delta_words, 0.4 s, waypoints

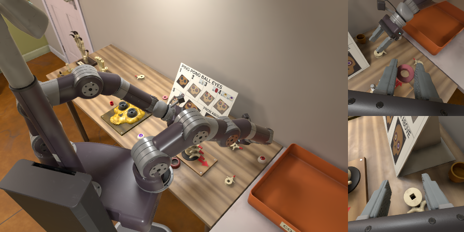R 240 998 841, -46 64 61, 81 2 59, 57. L 51 820 734, 81 58 -7, -9 0 -100, 32. Base. Camera 1093, -3 71 70, 100 5 0

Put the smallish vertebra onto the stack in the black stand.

R right 6 down 63 away 2 ccw 3 L right 1 close 5 B500500500
